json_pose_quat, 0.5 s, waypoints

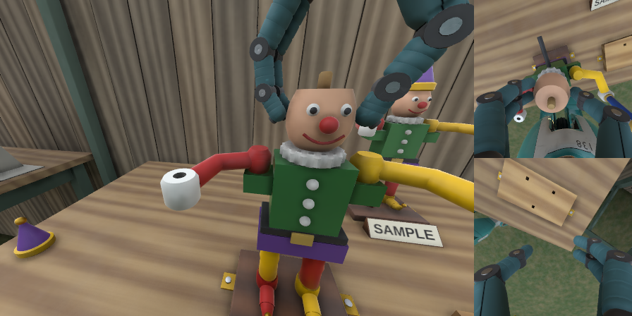R 354 -395 1006, 0 0 -100, 69 -73 0, 60, tips 0 -39 145, 12 38 146, -12 38 147. L 355 33 1050, -1 1 -100, -10 -99 -1, 51, tips 0 34 145, 12 -34 147, -12 -36 147. Base. Head 25 22. Camera 192 39 1059, 84 39 -38, 42 -91 0
{"right": {"position": [0.354, -0.395, 1.006], "rotation": [0.000, -0.929, -0.370, -0.002], "gripper": 0.060, "thumb": [0.000, -0.039, 0.145], "index": [0.012, 0.038, 0.146], "middle": [-0.012, 0.038, 0.147]}, "left": {"position": [0.355, 0.033, 1.050], "rotation": [0.003, -0.999, 0.051, 0.004], "gripper": 0.051, "thumb": [0.000, 0.034, 0.145], "index": [0.012, -0.034, 0.147], "middle": [-0.012, -0.036, 0.147]}, "base": [0.000, 0.000, 0.000], "head": [0.436, 0.387]}

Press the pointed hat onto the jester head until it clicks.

{"right": {"gripper": 0.061, "thumb": [0.000, -0.039, 0.146], "middle": [-0.012, 0.039, 0.146]}, "left": {"position": [0.351, 0.042, 1.100], "rotation": [0.002, -0.999, 0.046, 0.001], "gripper": 0.066, "thumb": [0.000, 0.042, 0.145], "index": [0.012, -0.041, 0.147], "middle": [-0.012, -0.041, 0.147]}, "head": [0.434, 0.387]}
